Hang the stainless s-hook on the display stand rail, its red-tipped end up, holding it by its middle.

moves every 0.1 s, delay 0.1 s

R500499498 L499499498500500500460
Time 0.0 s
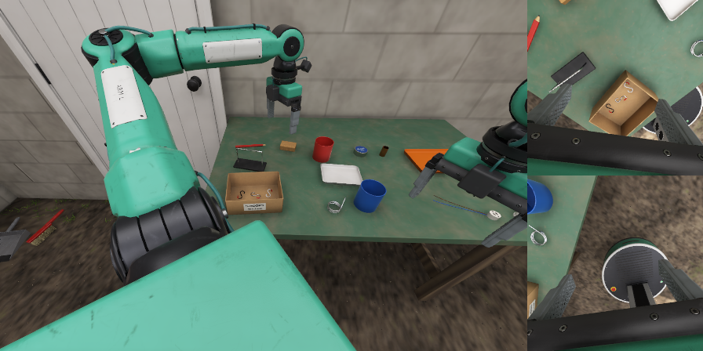C543 R583578305500600499553500415110e622530221 L515581396501600500552499415110e426529368

L498500497500502500460
L496503494500505500460
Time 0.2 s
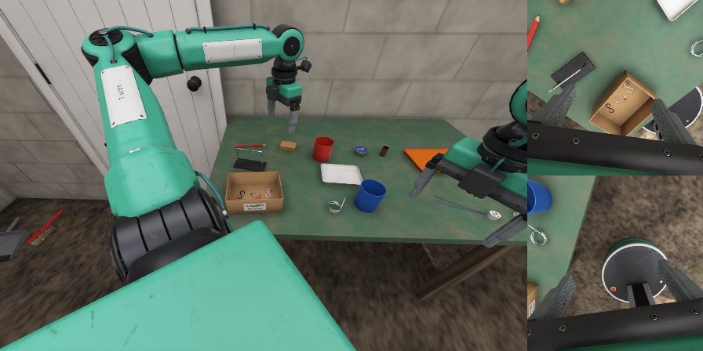C543 R583578305500600499553499415110e622530221 L515581396500600500552499415088e425529368

R499499499 L492507490500510500460
L489512485500515500470
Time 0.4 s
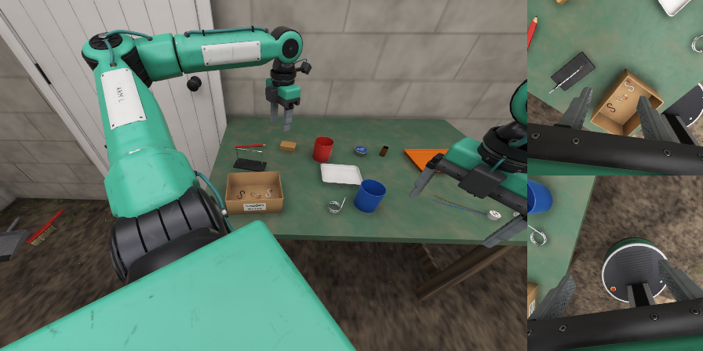C543 R583578305500600499553499415110e622530221 L514582394500600500548499412049e425531368

L485517481500521500500e485517496
L481522476501526500500e481499487
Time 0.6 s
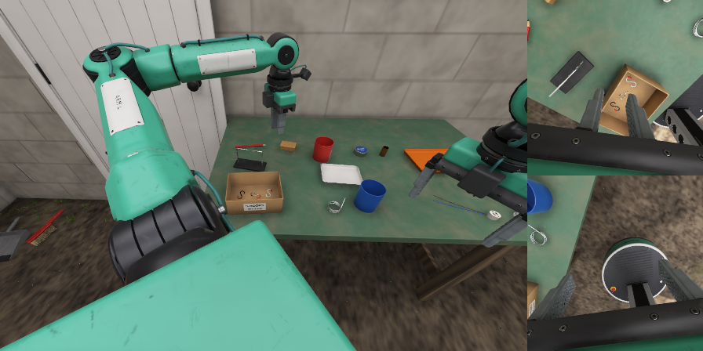C543 R583578305500600499553499415110e622530221 L511586391501600499536499407029e422537368

L479525473501529500500e480486482
L478527472500530501500
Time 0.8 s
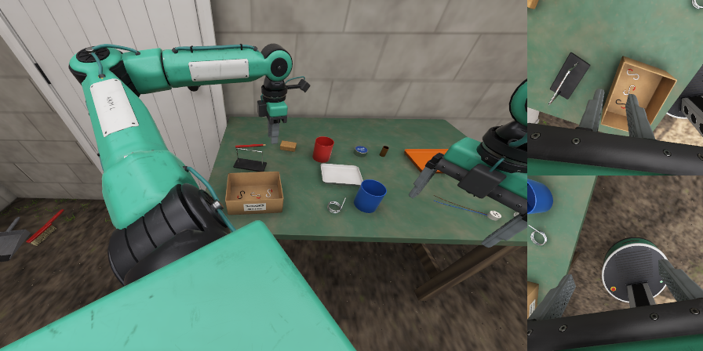C543 R583578305500600499553499415110e622530221 L507591386501600500515500401029e417536365

L478530472500530501500
L479533473500530500500
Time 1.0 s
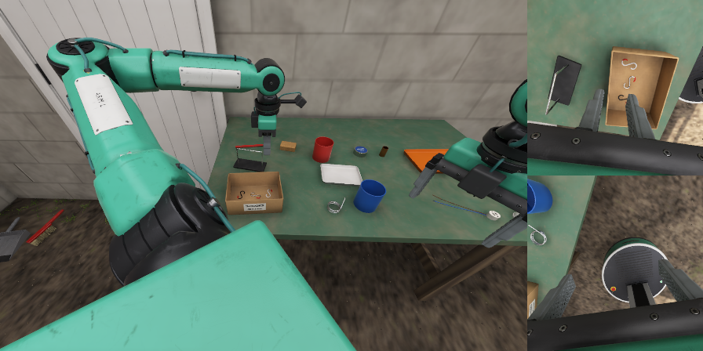C543 R583578305500600499553500415110e622530222 L502598380500600500492500400029e413532361

L481533476500527500500
L484532480500522500500
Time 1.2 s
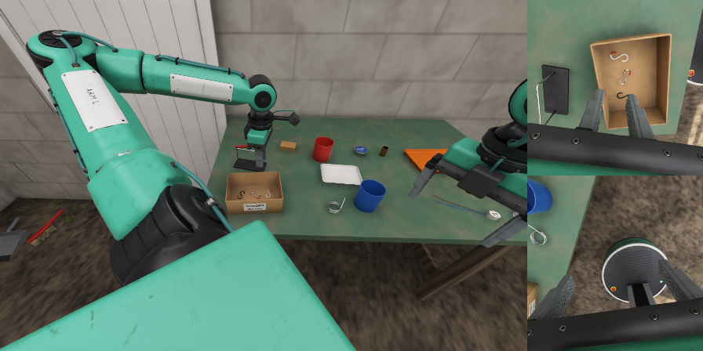C543 R583578305500600499553499415110e622530222 L498605375500600500471501404029e410529356

L489527486500515500500
L495520493500507501500
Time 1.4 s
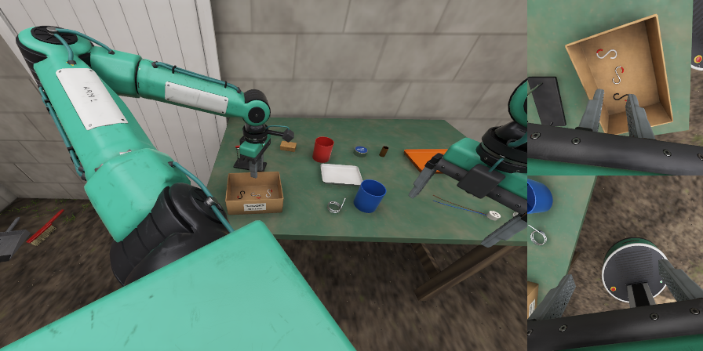C543 R583578305500600499553499415110e622530222 L495613371501600500457500410029e408527354

L498511497500502501500
L499504498500501500500
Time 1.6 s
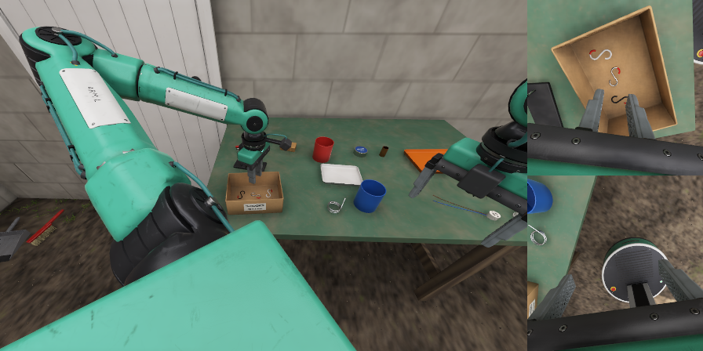C543 R583578305500600499553499415110e622530222 L494616370500600500453500412029e409527355

hold
hold
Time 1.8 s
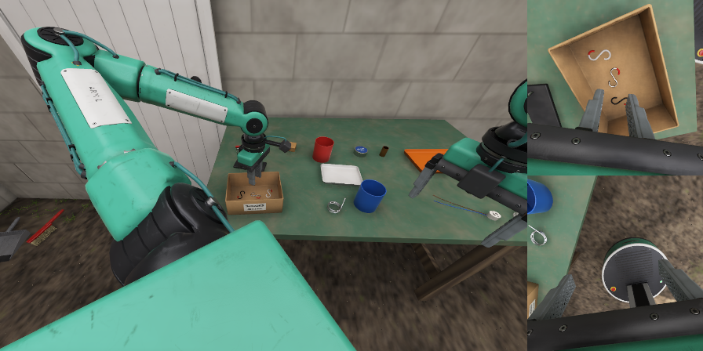C543 R583578305500600499553499415110e622530222 L494617370500600500453500412029e409528355

hold
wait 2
L500498498
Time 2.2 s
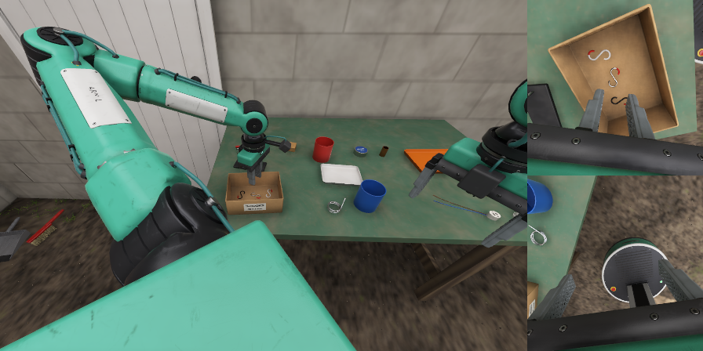C543 R583578305500600499553499415110e622530222 L494617370500600500453500412029e409527355

hold
hold
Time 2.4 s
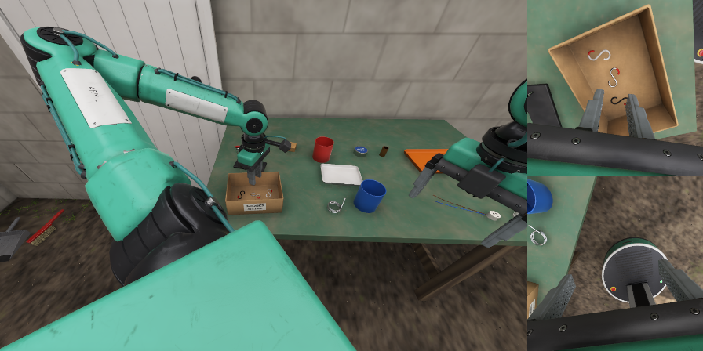C543 R583578305500600499553499415110e622530222 L494617370500600500453500412029e409527355

hold
L499503499
L499509500
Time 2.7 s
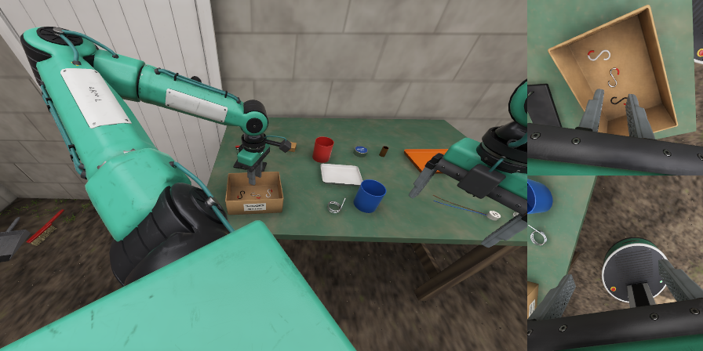C543 R583578305500600499553499415110e622530222 L494617370500600500453500412029e409527355

L500518500
L500525500500499500500
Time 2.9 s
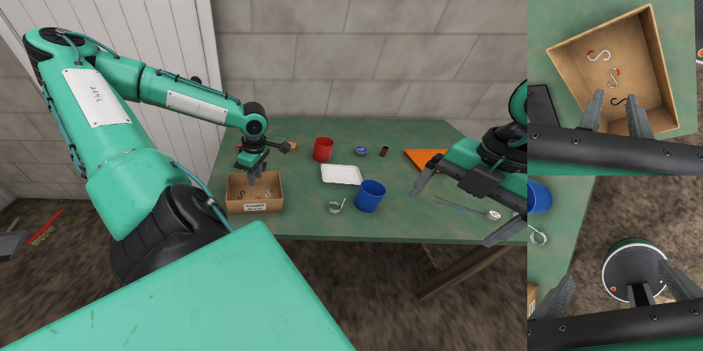C543 R583578305500600499553499415110e622530222 L494619370500600500453500412029e409528355

L500529500
L500529500
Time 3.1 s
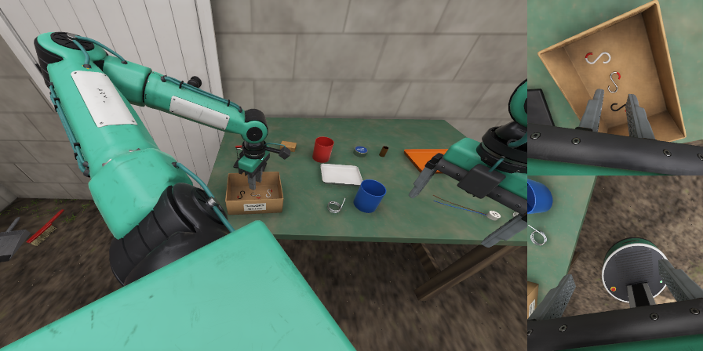C543 R583578305500600499553499415110e622530222 L494624370500600500453500412029e411530358

L499525500500500500500
L499519499
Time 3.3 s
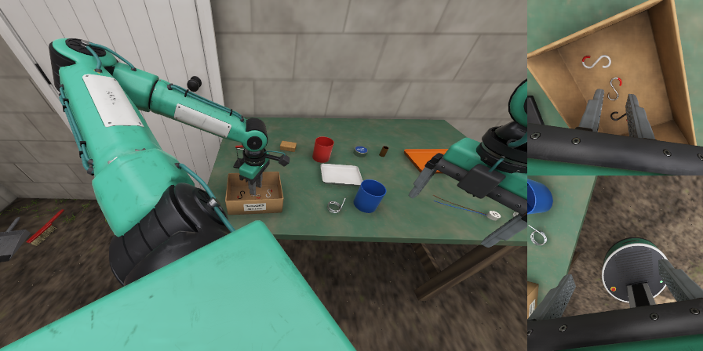C543 R583578305500600499553499415110e622530222 L494631371500600500454500411029e412533360

L500511499
L500506498
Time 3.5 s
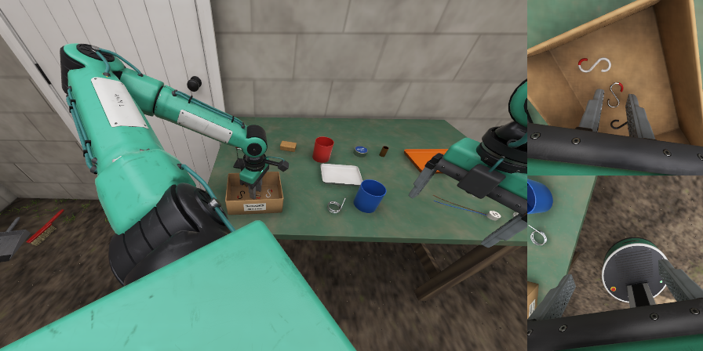C543 R583578305500600499553499415110e622530221 L494636371500600500453500411029e413535362

hold
L499500499
